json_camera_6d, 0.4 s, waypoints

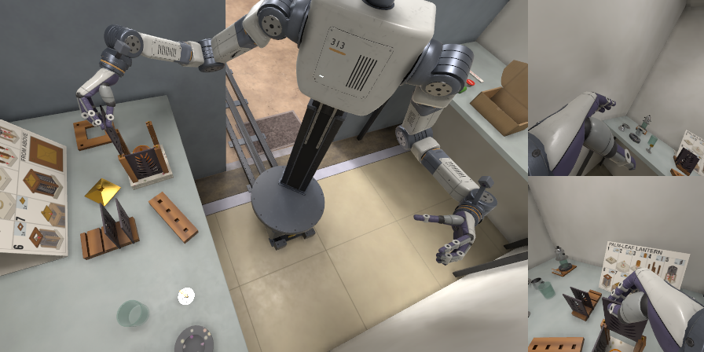R -427 -140 698, 10 92 37, -85 28 -45, 0, tips 15 38 124, 21 53 126, 5 52 124, -12 50 122, -28 50 109. L 429 149 675, -100 9 3, -3 -58 81, 96, tips 15 12 123, 21 -106 124, 4 -106 125, -13 -107 122, -28 -104 102. Base. Camera 855, 12 -51 -85
{"right": {"position": [-0.427, -0.140, 0.698], "rotation": [0.516, 0.272, -0.813, -0.850, 0.278, -0.447], "gripper": 0.000, "thumb": [0.015, 0.038, 0.124], "index": [0.021, 0.053, 0.126], "middle": [0.005, 0.052, 0.124], "ring": [-0.012, 0.050, 0.122], "little": [-0.028, 0.050, 0.109]}, "left": {"position": [0.429, 0.149, 0.675], "rotation": [-0.091, -0.808, -0.582, -0.029, -0.582, 0.813], "gripper": 0.096, "thumb": [0.015, 0.012, 0.123], "index": [0.021, -0.106, 0.124], "middle": [0.004, -0.106, 0.125], "ring": [-0.013, -0.107, 0.122], "little": [-0.028, -0.104, 0.102]}, "base": [0.000, 0.000, 0.000]}

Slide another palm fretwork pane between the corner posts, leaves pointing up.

{"right": {"position": [-0.436, -0.099, 0.766], "rotation": [0.508, 0.272, -0.817, -0.854, 0.283, -0.437], "gripper": 0.000, "thumb": [0.014, 0.049, 0.120], "index": [0.020, 0.047, 0.124], "middle": [0.004, 0.052, 0.124], "ring": [-0.012, 0.047, 0.121], "little": [-0.027, 0.049, 0.109]}, "left": {"position": [0.429, 0.149, 0.675], "rotation": [-0.090, -0.808, -0.582, -0.029, -0.582, 0.813], "gripper": 0.096, "thumb": [0.015, 0.012, 0.123], "index": [0.021, -0.106, 0.124], "middle": [0.004, -0.106, 0.125], "ring": [-0.013, -0.107, 0.122], "little": [-0.028, -0.104, 0.102]}, "base": [0.000, 0.000, 0.000]}
